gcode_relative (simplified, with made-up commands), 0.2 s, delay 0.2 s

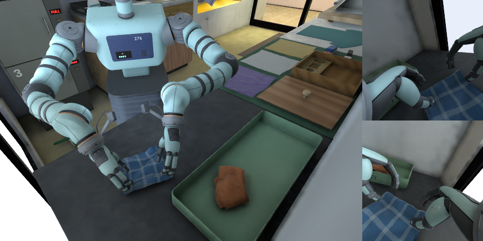R 712 -49 834, -3 44 -90, 98 19 6, 38, tips 13 15 105, 18 65 105, 3 67 105. L 694 46 834, 13 -42 -90, -98 -19 -5, 37, tips 13 -16 104, 18 -65 105, 3 -66 105. Base. Camera 1064 33 1310, -75 15 -65, 21 98 -1

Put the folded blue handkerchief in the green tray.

T1 G91 G1 X0.4 Y0.3 Z-13.6 A0.0 B0.0 C0.0 S37.4
T1 M100 (thumb) 0.1 -1.8 0.1
T1 M100 (index) 0.5 0.9 0.0
T2 G91 G1 X0.6 Y0.0 Z-13.3 A0.0 B0.0 C0.0 S37.5
T2 M100 (thumb) 0.0 1.0 -0.3
T2 M100 (index) 0.0 -0.9 0.4
